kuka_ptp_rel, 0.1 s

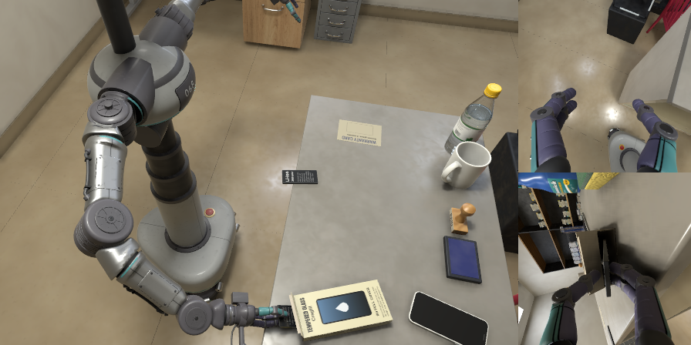R joints 82 75 64 62 30 -33 61, 434 -444 891, 91 27 -31, -30 -9 -95, 9, tips 0 -10 96, 8 10 97, -8 10 97. L joints 132 97 71 113 74 83 -56, 319 422 1013, 55 20 -81, 34 -94 0, 60, tips 0 36 96, 8 -35 97, -8 -35 97. Torso joints 292. Camera 438 -677 1654, -12 59 -80, 98 21 0

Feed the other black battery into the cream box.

R: PTP_REL {A1 -0.04, A2 0.73, A3 -0.07, A4 0.44, A5 -0.06, A6 -0.31, A7 -0.22}
R: GRIP(9.6)
L: GRIP(60.1)
